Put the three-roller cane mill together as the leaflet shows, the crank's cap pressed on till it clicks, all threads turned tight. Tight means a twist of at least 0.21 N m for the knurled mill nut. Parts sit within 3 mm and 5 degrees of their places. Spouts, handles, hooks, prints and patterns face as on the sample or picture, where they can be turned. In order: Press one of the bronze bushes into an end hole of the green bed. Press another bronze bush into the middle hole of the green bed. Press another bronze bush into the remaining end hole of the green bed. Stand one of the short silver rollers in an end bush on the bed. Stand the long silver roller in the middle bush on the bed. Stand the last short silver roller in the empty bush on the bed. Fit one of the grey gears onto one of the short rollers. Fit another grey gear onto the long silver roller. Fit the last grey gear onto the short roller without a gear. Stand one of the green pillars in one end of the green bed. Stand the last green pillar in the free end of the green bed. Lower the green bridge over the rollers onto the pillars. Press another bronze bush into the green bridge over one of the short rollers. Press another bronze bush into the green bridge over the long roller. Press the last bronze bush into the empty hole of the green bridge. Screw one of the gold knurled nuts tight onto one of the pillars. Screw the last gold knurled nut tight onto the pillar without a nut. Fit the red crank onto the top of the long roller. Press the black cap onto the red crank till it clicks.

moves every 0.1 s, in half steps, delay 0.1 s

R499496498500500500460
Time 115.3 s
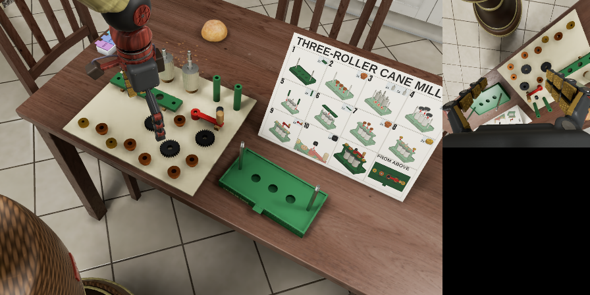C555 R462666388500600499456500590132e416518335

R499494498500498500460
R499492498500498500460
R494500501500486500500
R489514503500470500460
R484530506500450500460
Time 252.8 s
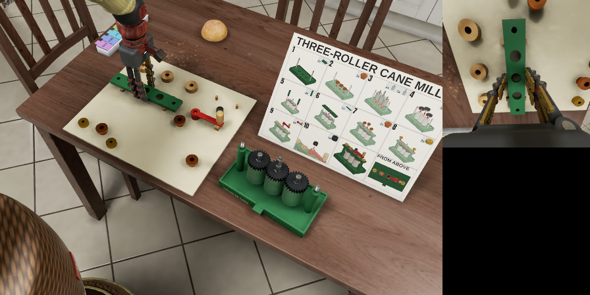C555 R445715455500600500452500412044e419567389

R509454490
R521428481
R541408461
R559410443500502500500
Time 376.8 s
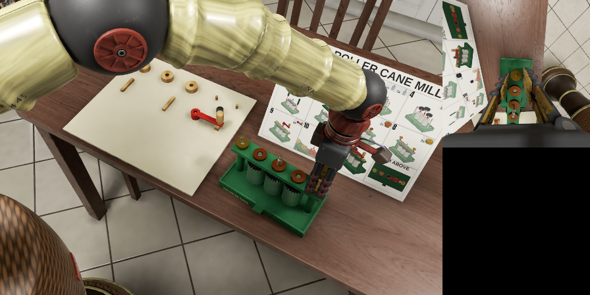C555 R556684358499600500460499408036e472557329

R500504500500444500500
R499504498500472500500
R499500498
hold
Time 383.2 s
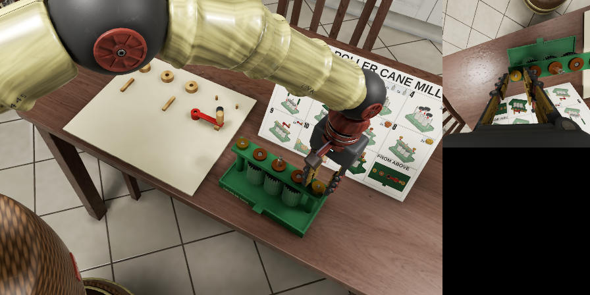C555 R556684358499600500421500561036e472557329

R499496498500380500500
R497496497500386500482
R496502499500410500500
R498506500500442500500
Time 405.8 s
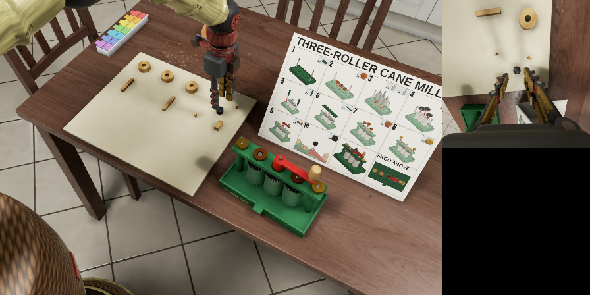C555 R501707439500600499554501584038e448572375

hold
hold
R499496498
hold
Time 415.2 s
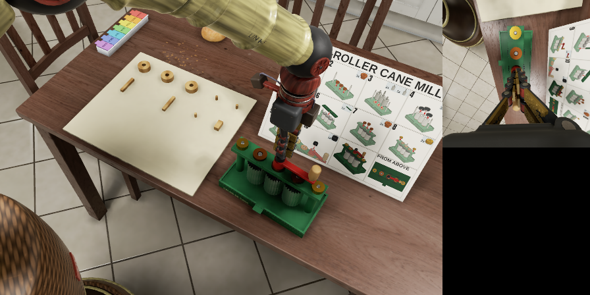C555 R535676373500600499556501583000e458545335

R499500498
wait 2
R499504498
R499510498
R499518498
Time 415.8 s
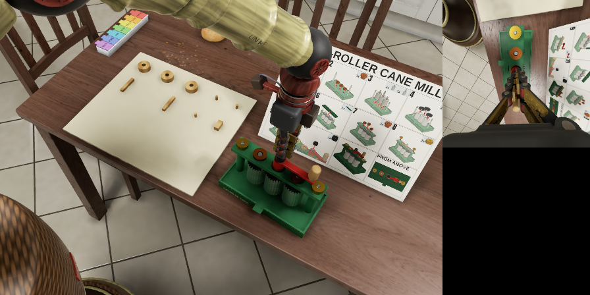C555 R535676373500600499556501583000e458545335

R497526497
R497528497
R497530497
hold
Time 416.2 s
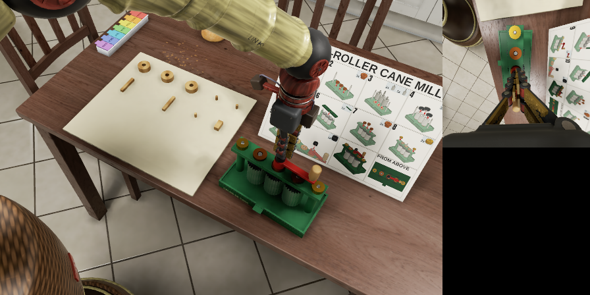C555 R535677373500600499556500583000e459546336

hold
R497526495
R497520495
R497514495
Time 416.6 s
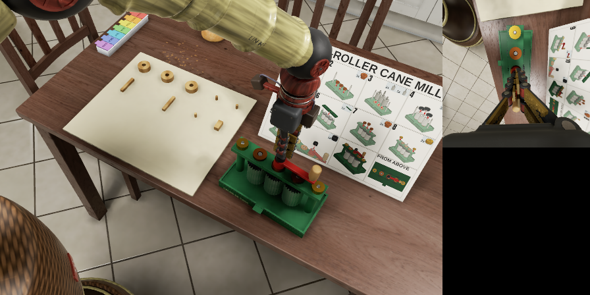C555 R535677373500600499556501583000e459547336

R497508497
R497504497
R497498497502500500526
R497494497
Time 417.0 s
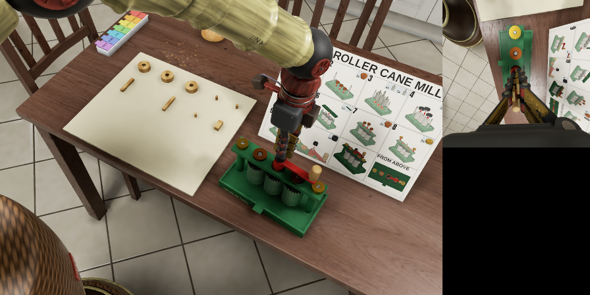C555 R535677373500600499556501583000e459546336

R497492495
R497492495500500498500
hold
hold
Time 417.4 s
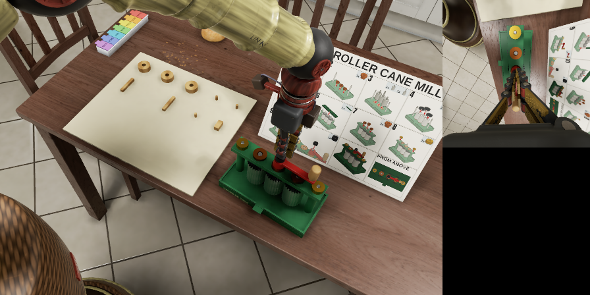C555 R535676373500600499556501583003e458545335

hold
hold
hold
hold
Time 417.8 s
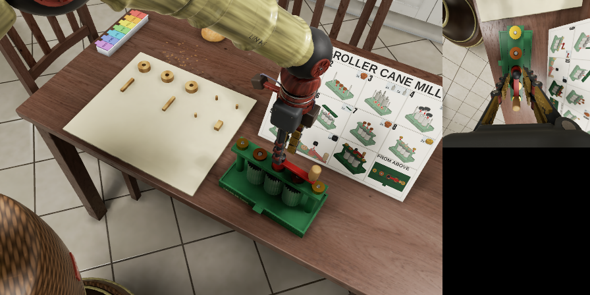C555 R535676373500600499556501583032e458545335

hold
R497500497
R499502498
R499508498
R500510498500498500478
R499510498
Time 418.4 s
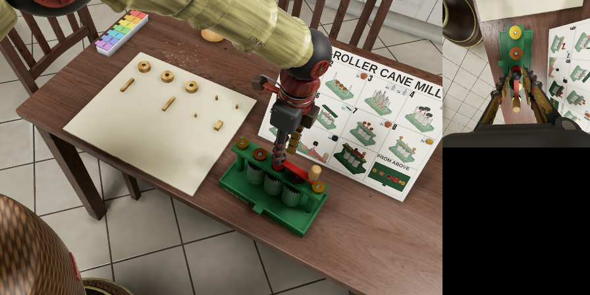C555 R535677373500600499556501583032e458545335

hold
hold
hold
R499498496
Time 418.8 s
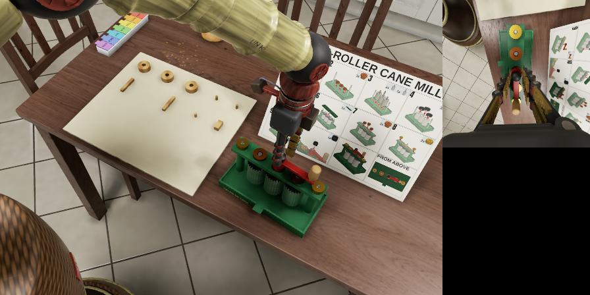C555 R535679373500600499555501583025e459546336

hold
hold
R499498498
hold
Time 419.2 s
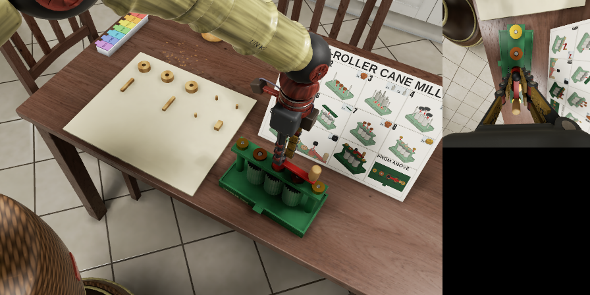C555 R535679373500600499555501584020e459546336

hold
R499494498
R499492498
hold
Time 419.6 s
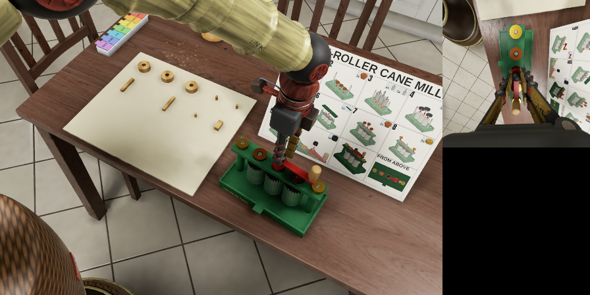C555 R535679373500600499555501584020e459546336

hold
R499494498500500500512
R499496498
hold
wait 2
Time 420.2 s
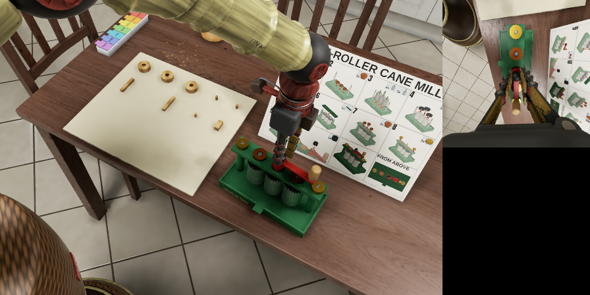C555 R535679373500600499555501584021e459546336

hold
hold
hold
R499492498500500500540
R499482498500500500540
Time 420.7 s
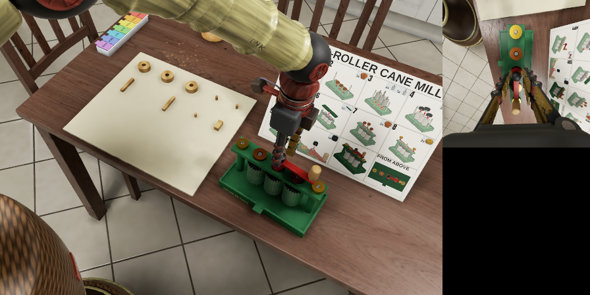C555 R535678373500600499555501584032e459546336

R499456498500500500540
R499432496500500500540
R499408496500500500540
R497400495500500500540
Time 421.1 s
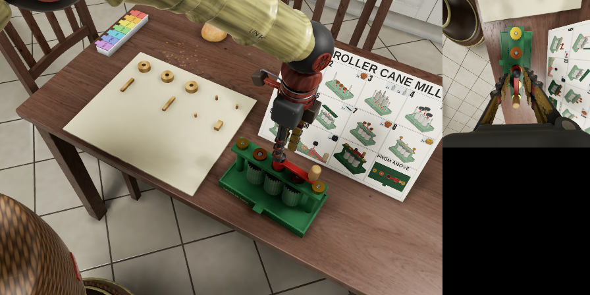C555 R535671373500600499555501584037e456542334

R500404498500500500540
R499422498500500500537
R500446498
R500462498
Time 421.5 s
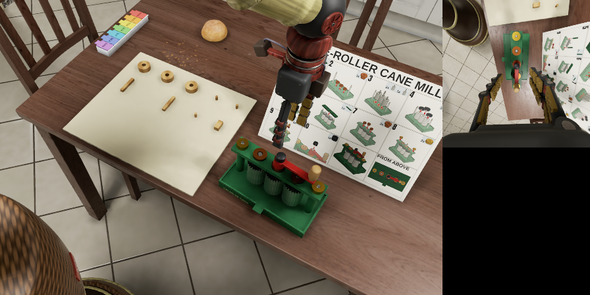C555 R535655373500600499555501584066e451535332

R499480498
R499488498
hold
hold
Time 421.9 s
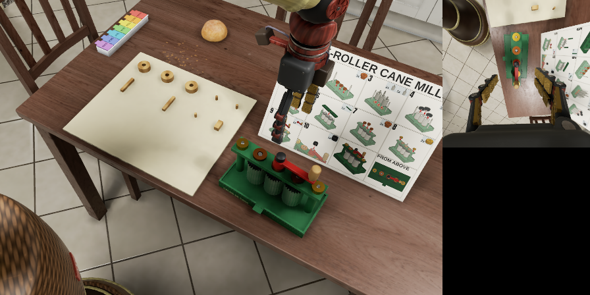C555 R535649373500600499555501584090e450533331

hold
hold
hold
hold
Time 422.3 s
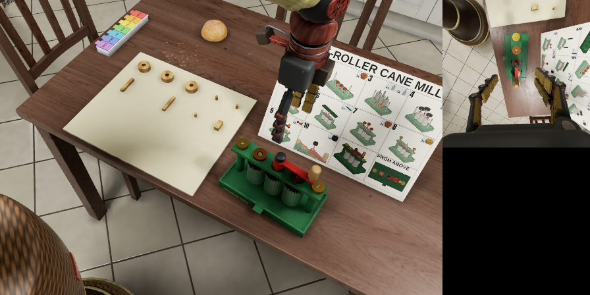C555 R535649373500600499555501584090e450533331

hold
hold
hold
hold
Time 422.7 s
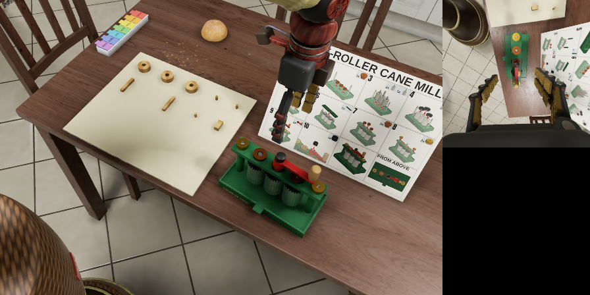C555 R535649373500600499555501583090e450533331

done
